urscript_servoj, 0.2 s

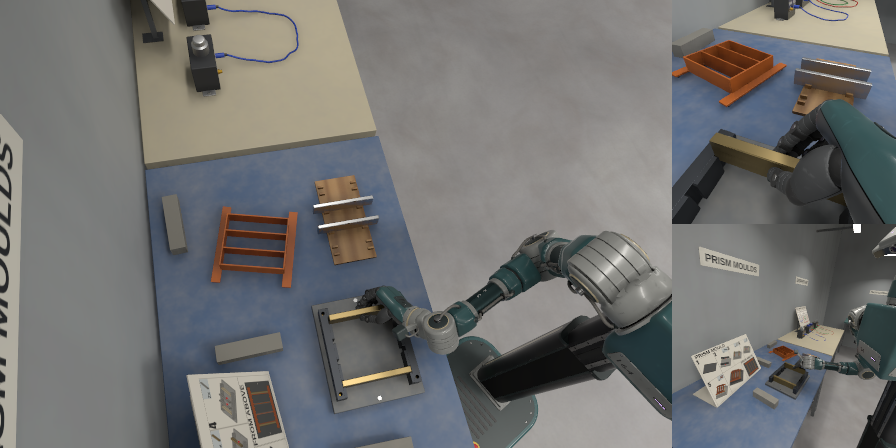R joints -28 12 9 117 -38 -79 126, 313 -419 75, 50 -29 -82, -39 -92 9, 8, tips 16 34 124, 20 57 126, 4 57 125, -12 56 122, -28 64 109. Torso joints 886. Base. Camera 645 -264 1294, -32 -28 -91, -78 61 8
servoj([-0.4809, 0.2087, 0.1621, 2.0416, -0.6558, -1.3757, 2.2015])
rq_move(233)
set_thumb([0.016, 0.034, 0.124])
set_index([0.020, 0.057, 0.126])
set_middle([0.004, 0.057, 0.125])
set_ring([-0.012, 0.056, 0.122])
set_little([-0.028, 0.064, 0.109])
set_torso([0.886])
set_base([0.000, 0.000, 0.0000])

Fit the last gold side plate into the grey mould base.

servoj([-0.4832, 0.2131, 0.1520, 2.0152, -0.6608, -1.3611, 2.2287])
rq_move(255)
set_thumb([0.018, 0.056, 0.115])
set_index([0.020, 0.041, 0.120])
set_middle([0.005, 0.050, 0.122])
set_ring([-0.012, 0.055, 0.122])
set_base([0.000, 0.000, 0.0001])
